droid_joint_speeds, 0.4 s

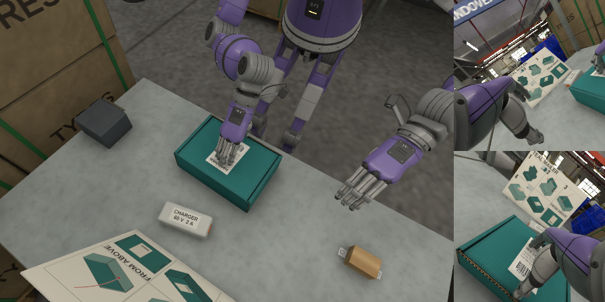R joints 54 7 -47 99 5 -90 42, 503 22 101, -4 -2 -100, 99 10 -4, 94, tips 15 -6 124, 21 99 126, 4 106 125, -12 99 122. L joints 26 75 -16 117 48 -31 28, 509 312 204, 36 -10 -93, -89 25 -38, 76, tips 15 -1 124, 21 -92 125, 4 -92 126, -12 -93 122. Torso joints 468. Base. Camera 836 194 702, -43 -27 -86, -55 83 2

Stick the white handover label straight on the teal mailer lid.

[-0.19, 0.05, -0.08, 0.33, -0.12, -0.17, 0.09, 0.07, 0.000, 0.000, 0.000, 0.000, 0.000, 0.000, 0.001, -0.014, 0.002, 0.000, 0.000, 0.000, 0.00, 0.00, 0.00, 0.00, 0.00, 0.00, 0.00, 0.20, 0.000, 0.000, 0.000, 0.000, 0.000, 0.000, 0.000, 0.000, 0.000, 0.000, 0.000, 0.000, 0.000, 0.000, 0.000, 0.000]
